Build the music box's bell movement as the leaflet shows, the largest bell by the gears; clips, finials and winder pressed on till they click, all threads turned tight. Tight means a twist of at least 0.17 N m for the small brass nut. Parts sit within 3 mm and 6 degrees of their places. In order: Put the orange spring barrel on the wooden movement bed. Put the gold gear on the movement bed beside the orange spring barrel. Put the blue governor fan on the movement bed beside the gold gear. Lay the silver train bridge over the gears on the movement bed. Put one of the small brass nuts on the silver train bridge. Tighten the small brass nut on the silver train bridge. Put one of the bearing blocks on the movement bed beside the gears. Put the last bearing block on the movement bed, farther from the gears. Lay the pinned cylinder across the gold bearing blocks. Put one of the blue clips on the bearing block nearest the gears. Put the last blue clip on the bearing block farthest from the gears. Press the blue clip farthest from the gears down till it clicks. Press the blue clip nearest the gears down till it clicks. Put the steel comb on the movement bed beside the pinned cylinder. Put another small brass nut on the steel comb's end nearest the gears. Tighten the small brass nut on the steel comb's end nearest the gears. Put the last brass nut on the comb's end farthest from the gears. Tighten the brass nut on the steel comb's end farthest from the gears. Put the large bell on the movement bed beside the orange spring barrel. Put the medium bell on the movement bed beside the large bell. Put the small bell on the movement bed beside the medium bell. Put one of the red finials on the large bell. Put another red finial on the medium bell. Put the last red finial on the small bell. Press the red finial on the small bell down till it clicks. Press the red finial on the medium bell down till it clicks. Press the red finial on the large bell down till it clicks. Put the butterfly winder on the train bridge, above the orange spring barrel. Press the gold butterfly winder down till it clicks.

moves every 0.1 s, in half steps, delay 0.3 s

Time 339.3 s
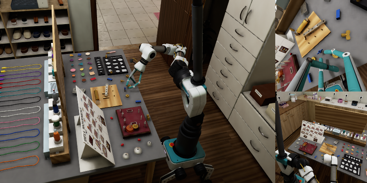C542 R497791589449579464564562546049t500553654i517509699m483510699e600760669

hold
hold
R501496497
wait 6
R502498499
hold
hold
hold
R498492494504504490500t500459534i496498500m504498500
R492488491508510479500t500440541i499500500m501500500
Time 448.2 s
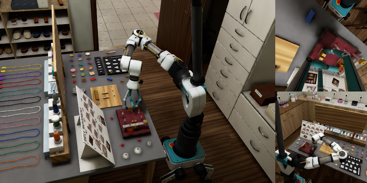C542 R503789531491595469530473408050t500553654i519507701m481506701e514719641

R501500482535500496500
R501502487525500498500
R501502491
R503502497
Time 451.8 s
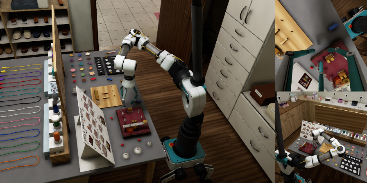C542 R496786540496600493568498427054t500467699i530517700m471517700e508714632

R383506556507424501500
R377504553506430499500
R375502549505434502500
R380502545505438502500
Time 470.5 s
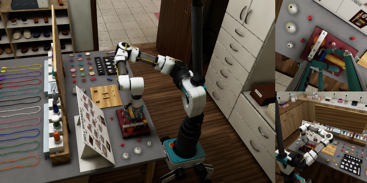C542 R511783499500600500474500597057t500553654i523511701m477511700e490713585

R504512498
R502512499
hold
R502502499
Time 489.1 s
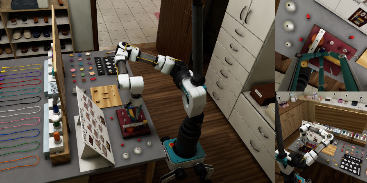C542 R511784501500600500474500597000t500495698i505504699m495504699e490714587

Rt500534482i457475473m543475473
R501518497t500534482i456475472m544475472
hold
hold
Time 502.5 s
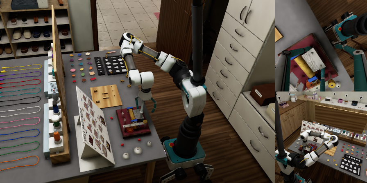C542 R526790521500600500570500428102t500451701i556532700m453536701e496706604

Rt500507500m501495500
Rt500511500m505491501
Rt500510501m504492501
Rt500505500
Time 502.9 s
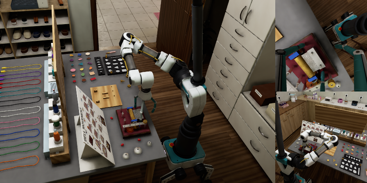C542 R526790521500600500570500428131t500427699i556532700m435545699e496706604

Rt500503500
hold
hold
hold
R501488497
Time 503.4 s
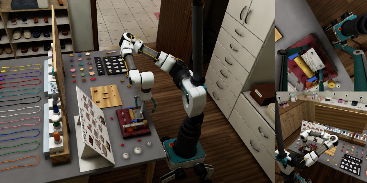C542 R526790521500600500570500428117t500440700i556532700m440535700e496706604

R501480497
R502474499
R504474498
R502482499
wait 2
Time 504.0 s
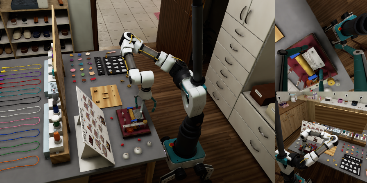C542 R526788521500600500570500428117t500440700i556532700m440535700e497705604

hold
R502480504500498500500t500502500i498499500m501499500
R497462514500496500500t500508500i493496500m506496500
R487458547500484500500t500512500i490495500m509494500
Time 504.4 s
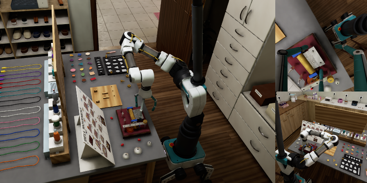C542 R526786521500600500570500428117t500440700i556532700m440535700e497704604

R476466582500474500500t500512500i490494500m509494500
R468476609500464500500t500512500i490494500m510494500
R465480622502460499500t500512500i490494500m510495500e563548643
R464486624502458499500t500512500i490494500m510495500
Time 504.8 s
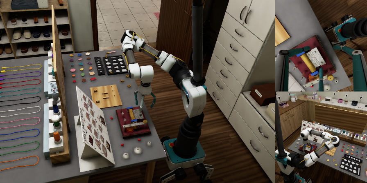C542 R524781526500600500574500432099t500450700i548528700m447531700e499704609

R464492624503458501500t500512500i489494500m510494500
R464502624503458501500t500512500i489494500m510494500
R464510624503460501500t500505500i489494500m510494500
R463520622503460501500t500506500i490494500m511494500
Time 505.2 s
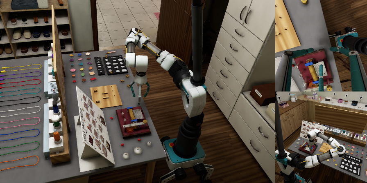C542 R517778547500600499587499452070t500465700i536520700m458524700e509712632

R463528622503460501500i495497500m511494500
R464536620503460501500t500501500i499500500m506497500
R465542617503460501500t500509498i489494497m510494497
R467544612503462501500t500501500i498499500m502498500
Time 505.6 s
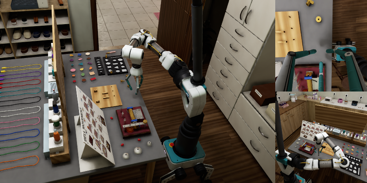C542 R510780568500600499597499474044t500475700i523513700m471517700e525723652

R469544605503464501500t500503499i496498499m505497499
R475536585501470502500t500496501i505502501m500500501
R483526562501478502500
R491512534
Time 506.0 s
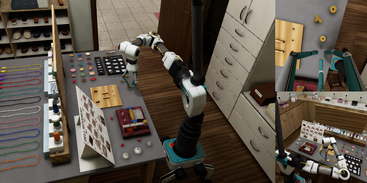C542 R504788589501600499600499497029t500480699i517510699m479512699e543734664

Rt500499500
hold
hold
hold
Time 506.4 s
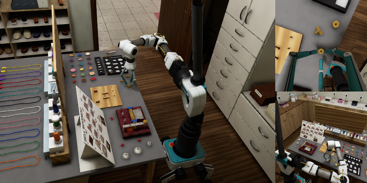C542 R501792599500600499600500509033t500477700i520511699m480511699e553738668

R502514499
R500530500
R501540502
R503536501
R504522498
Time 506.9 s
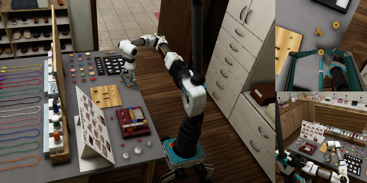C542 R501793600500600500600500509034t500477699i520511699m480511699e554738668

hold
hold
hold
hold
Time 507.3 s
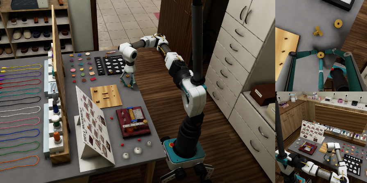C542 R501800600500600500600500509034t500477699i520511699m480511699e555739669

hold
R501498497
R499498498
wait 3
Rt500503500i498500500m502499500
Rt500505500i493497500m504498500
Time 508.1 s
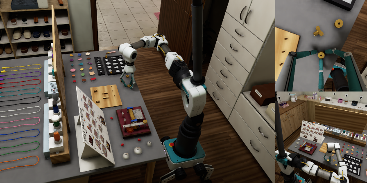C542 R500800600500600500600500509034t500477699i520511699m480511699e555739669

Ri492496500
Rt500505500i497498500m504498500
Rt500505500i497498500m504498500
Rm504498500
Rt500503499i496497499m504497499
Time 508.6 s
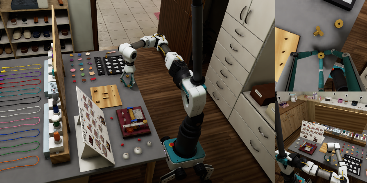C542 R500800600500600500600500509023t500481699i514508699m483510699e555739669

Rt500508497i488493496m511493496
Rt500514494i481489492m518489492
Rt500512495i484491493m516490493
Rt500511496i485492494m515491494
Rt500510497
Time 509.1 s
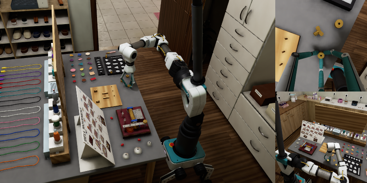C542 R500800600500600500600500509020t500484700i514508700m485509700e555739669

hold
hold
R504476498502498499500
R504456494502494499500
R509444470501472502500
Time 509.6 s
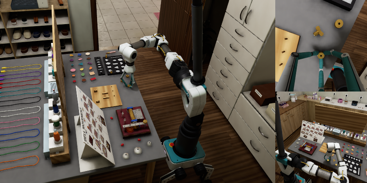C542 R500800600500600500600500509018t500485698i512508699m486509699e555739669

R514448446500448500500
R521460426500428500500
R521472417500418500500e437476475
R525482415500414500500
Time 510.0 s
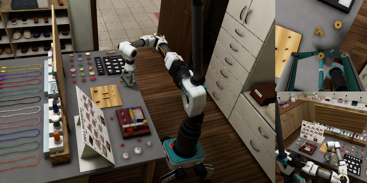C542 R500795599500600500599500514018t500485698i512508699m486509699e553738668

R524484414500414500500
R524486414500414500500
R522486414500416500500
R525486415498416501500e440458456
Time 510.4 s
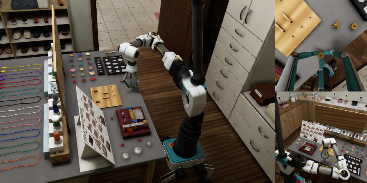C542 R504789585500600501582500557018t500485698i512508699m486509699e541734663

R525486415497414499500
R525486415500414500500
R524486414500414500500m515490494
R524486414500416500500
